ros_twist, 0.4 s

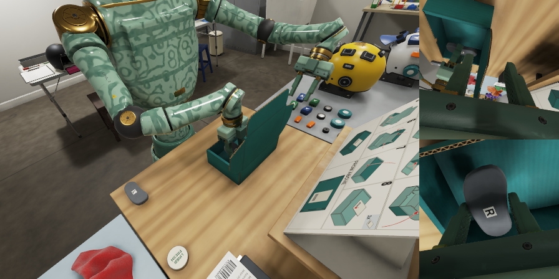R 477 -30 71, 13 0 -99, 3 100 0, 52. L 567 213 213, -3 -60 -80, 100 -3 -1, 43. Base. Camera 769 -422 591, -53 49 -69, 72 69 -7

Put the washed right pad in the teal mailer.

right_twist: {linear: {x: -0.001, y: -0.001, z: -0.110}, angular: {x: -0.01, y: 0.00, z: 0.00}}
right_gripper: {position: 0.046}
left_twist: {linear: {x: 0.000, y: 0.000, z: 0.000}, angular: {x: 0.00, y: 0.00, z: 0.00}}
left_gripper: {position: 0.043}
cmd_vel: {linear: {x: 0.000, y: 0.000}, angular: {z: 0.000}}
